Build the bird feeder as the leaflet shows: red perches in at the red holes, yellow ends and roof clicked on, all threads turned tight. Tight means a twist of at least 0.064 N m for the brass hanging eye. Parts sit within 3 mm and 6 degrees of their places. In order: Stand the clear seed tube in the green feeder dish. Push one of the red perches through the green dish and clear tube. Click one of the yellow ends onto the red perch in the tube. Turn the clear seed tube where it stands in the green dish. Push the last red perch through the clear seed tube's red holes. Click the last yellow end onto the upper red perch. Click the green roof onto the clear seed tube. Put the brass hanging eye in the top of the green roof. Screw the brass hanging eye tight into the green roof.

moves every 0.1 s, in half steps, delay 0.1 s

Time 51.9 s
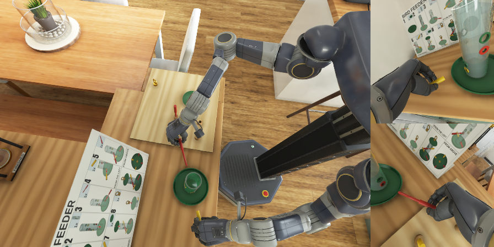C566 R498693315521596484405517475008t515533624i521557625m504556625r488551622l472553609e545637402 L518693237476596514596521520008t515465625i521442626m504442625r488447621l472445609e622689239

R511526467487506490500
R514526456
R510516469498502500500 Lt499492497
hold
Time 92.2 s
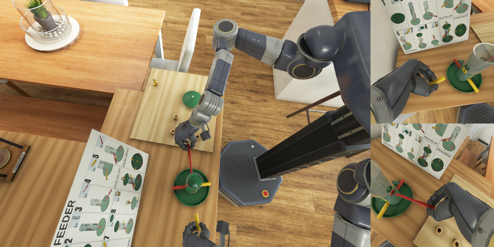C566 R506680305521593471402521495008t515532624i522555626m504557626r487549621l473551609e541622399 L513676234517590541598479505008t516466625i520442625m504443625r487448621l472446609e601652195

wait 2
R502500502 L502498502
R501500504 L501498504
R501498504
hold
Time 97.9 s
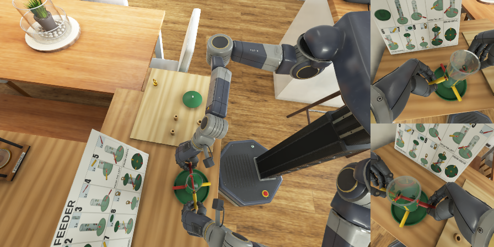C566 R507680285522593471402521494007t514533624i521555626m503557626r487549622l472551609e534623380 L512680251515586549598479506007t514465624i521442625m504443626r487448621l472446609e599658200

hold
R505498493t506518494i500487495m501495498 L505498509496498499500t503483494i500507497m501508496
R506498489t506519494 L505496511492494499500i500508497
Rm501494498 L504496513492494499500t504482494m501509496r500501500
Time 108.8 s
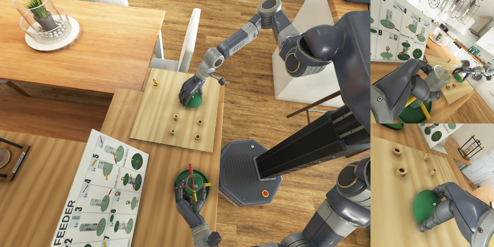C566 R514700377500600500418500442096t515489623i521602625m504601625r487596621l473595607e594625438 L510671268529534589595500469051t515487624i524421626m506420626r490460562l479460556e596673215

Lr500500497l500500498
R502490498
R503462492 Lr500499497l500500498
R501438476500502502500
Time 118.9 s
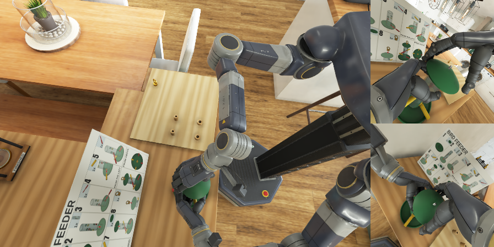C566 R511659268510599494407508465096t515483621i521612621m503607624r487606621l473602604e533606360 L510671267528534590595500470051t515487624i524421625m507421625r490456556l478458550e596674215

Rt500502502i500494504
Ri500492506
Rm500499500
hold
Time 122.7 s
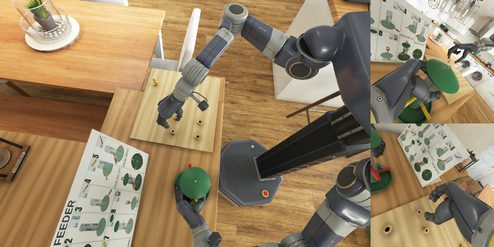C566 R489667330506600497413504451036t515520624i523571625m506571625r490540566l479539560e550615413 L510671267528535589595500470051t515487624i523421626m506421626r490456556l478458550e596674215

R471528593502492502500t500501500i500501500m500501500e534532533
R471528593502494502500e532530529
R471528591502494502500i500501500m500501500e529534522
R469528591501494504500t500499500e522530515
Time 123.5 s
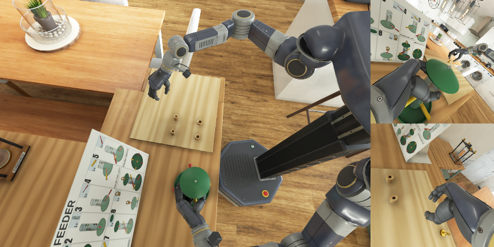C566 R475680372503600499418502443034t515522624i524571625m506571625r490541566l479539560e563629424 L510671268528535589595500470051t515487624i523421626m506421626r490456556l478458550e596674215

R471528591502494502500
R471528591502492502500
R471528591501492504500
R475524575e473504476
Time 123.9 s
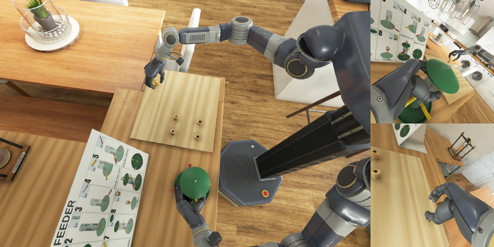C566 R467687393502600499421501438034t515522624i524571625m506571625r490541566l479539560e562634422 L510671268528535589595500470051t515487624i523421626m506421626r490456556l478458550e596673215

R488512539502498502500
R499498510
hold
hold
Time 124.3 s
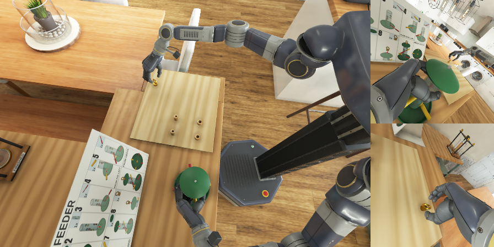C566 R464690403500600499423500437034t515522624i524571625m506571625r490541566l479539560e559635419 L510671268528535589595500470051t515487624i523421626m506421626r490456556l478458550e596673215

hold
hold
hold
R505498497
hold
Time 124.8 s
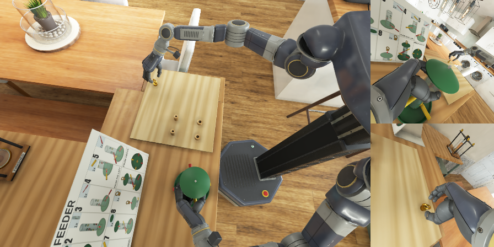C566 R464690403500600500423500437034t515522624i524571625m506571625r490541566l479539560e559635419 L510671268528535589595500470051t515487624i523421626m506421626r490456556l478458550e596673215

hold
hold
R500520500 Lt501485498i500507499m500508498
R500542500 Lt501482498i500508499m500510498
R500548498500498500500 Lm500510497
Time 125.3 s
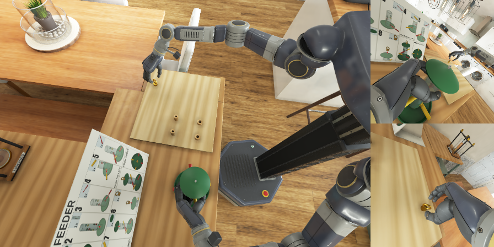C566 R464692403500600500423500437034t515522624i524571625m506571625r490541566l479539560e559636419 L510671268528535589595500470051t515487624i523421625m506421626r490456556l478458550e596673215

R500544500
R502526498 Lt501482497
hold
R504500501
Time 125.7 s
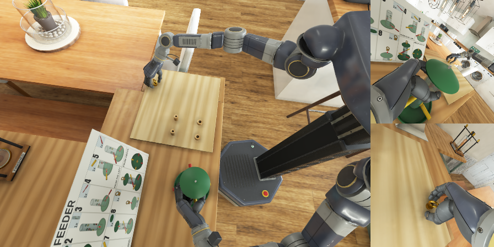C566 R463701402500600500423500436034t515522624i524571625m506571625r490541566l479539560e558640416 L510671268528535589595500470051t515487624i524422625m506421625r490456556l478458550e596673215

R502500500t500504500i500496500m500496500
Ri500495500
Rt500504500m500495500
Rt500504500i500495500m500495500
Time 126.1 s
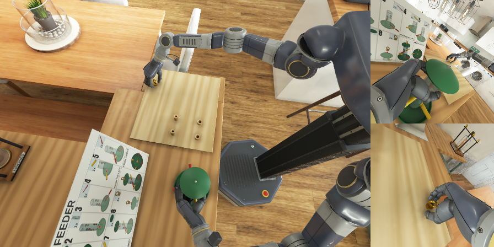C566 R463701402500600500423500436030t515524624i524569625m506569625r490541566l479539560e558640416 L510671268528535589595500470051t515487624i524421625m506421625r490456556l478458550e596673215

Rt500504500i500495500m500495500
Rt500504500i500495500m500495500
Rt500505500i500495500m500495500
Rt500505500i500495500m500495500
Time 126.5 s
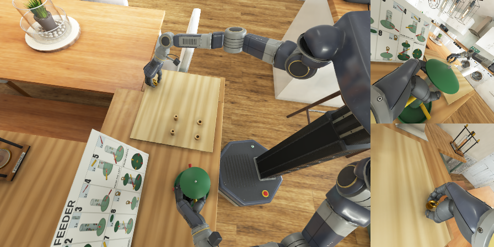C566 R463701403500600500423500436022t515526625i524563625m506563625r490541566l479539560e558640416 L510671268528535589595500470051t515487624i524421625m506421625r490456556l478458550e596673215

Rt500506500i500495500m500495500
Rt500501500i500494500m500495500
Rt500506498i500498499m500498499
Rt501513496i499496497m500496497r500500497l500500498
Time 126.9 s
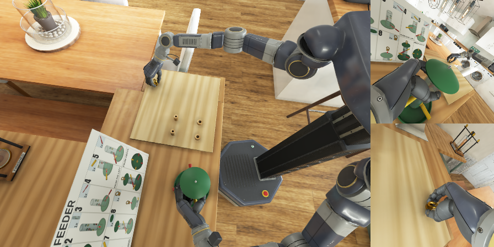C566 R463701403500600500423500436016t515528625i524559626m506559626r490541566l479539560e558640416 L510671268528535589595500470051t515487624i524421625m506421625r490456556l478458550e596673215

Rt501520494i498494497m500494496l500500497
Ri498493497r500500497
Ri498492498r500500497l501500497
Rm499492497r500500497
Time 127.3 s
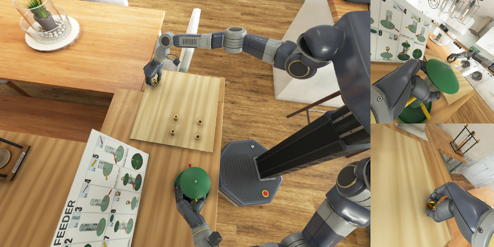C566 R463701403500600500423500436014t516530624i524559625m507559625r490540563l479539557e558640416 L510671268528535589595500470051t515487624i524421625m506421625r490456556l478458550e596673215

Rl501501498
Ri499492497r500500497l500500498
hold
R502496500r500501497l500500498
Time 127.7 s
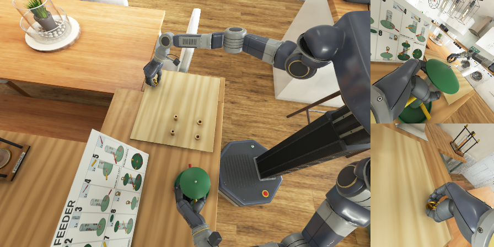C566 R463701403500600500423500436014t515530624i523558625m506559625r490540560l479540554e558640416 L510671268528535589595500470051t515487624i524421625m506421625r490456556l478458550e596673215

R502470498
R505442493t501515496i499494498m500494497r500501498l500501498e504470517
R514430470500498500500t501512497i499495498m500495497
R522430445500494500500r499501498l500501499
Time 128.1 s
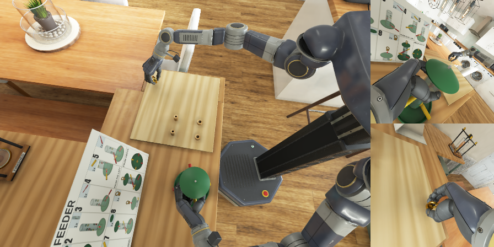C566 R464693401500600500423500436014t515530624i524558625m506559625r490541557l479540552e559637418 L510671268529535589595500470051t515487624i524421625m506421625r490456556l478458550e596673215

R526434429500494500500l500501499
R529436423500494500500e504474513 Lt502482498i499508499m500510498
R530436419500492500500t502513496r500501499e503464510
R529436421500492500500t502515496i499493498m500493497
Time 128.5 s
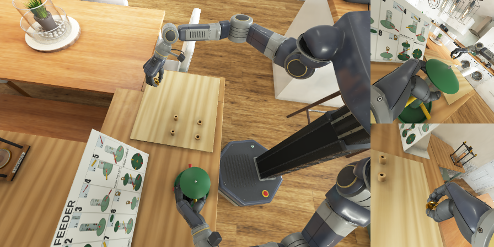C566 R469679385500600500427500432014t515530624i524558625m506559625r490542556l478541551e562632422 L510671268528534589595500470051t515487624i524421625m506421625r490456556l478458550e596673215

R529436421500492500500t502516495m500492497r500501500
R529436421500494500500t501512497i499494498m500494498
R529436421498494500500e485462492
R529436421498492500500
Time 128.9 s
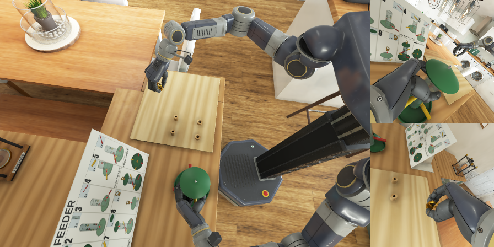C566 R476665368500600501430500428014t515530624i524558625m507559625r490543556l478541551e561624423 L510671268529535589595500470051t515487624i523422625m506421625r490456556l478458550e596674215

R529436421500492500500
R529438421500492500500
R529440421498494500500e473460474
R530442419498494500500e472458470
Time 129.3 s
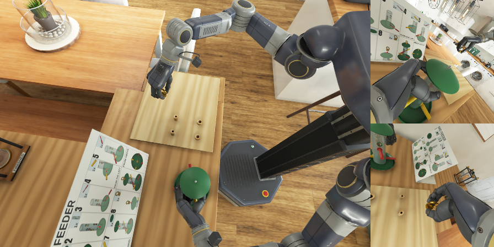C566 R482651350500600500435500424014t515530624i524558625m507559625r490543556l478541551e557616420 L510671268528534589595500470051t515487624i523422625m506421625r490456556l478458550e596673215

R532452418500492500500e472468468
R532464416500492500500e471472464
R533476412500492500500e469476459
R535486410500494500500e468482455
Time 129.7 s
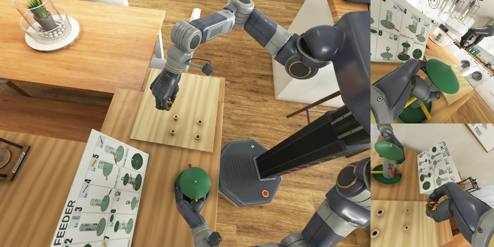C566 R488642331500600500439500421014t515530624i524558625m507559625r490543556l478541551e551607413 L510671268528534589595500470051t515487624i523422625m506421625r490456556l478458550e596673215

R535498408498494500500e468488453
R535506406498492500500e467490447
R536508404500492500500e466492441
R536510404500494500500e467494435
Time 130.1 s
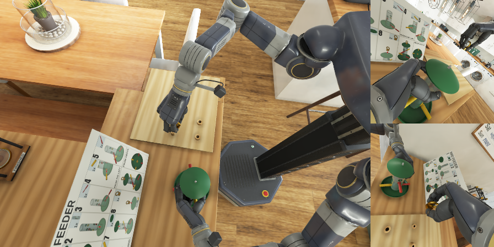C566 R496642310501600500444500417014t515530624i524558625m507559625r490543556l478541551e544604403 L510671268528535589595500470051t515487624i523422625m506421625r490456556l478458550e596673215

R536510404500494500500t502512497e469496431
R536508404500492500500e474496430
R536508404498492500500e476496424
R537510406498494500500e479498418
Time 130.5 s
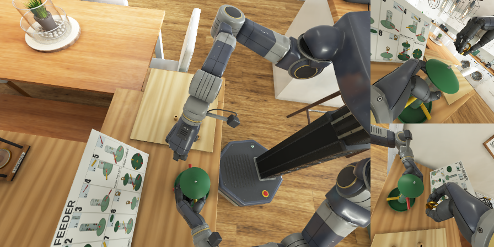C566 R503644288501600500448501414014t516530624i524558625m507559625r490543556l478541551e538602388 L510671267528534589595500470051t515487624i523422625m506421625r490456556l478458550e596674215

R535508406500494502500e484500415
R535508412500494502500e489502420
R522504446498496500500
Rm499494497
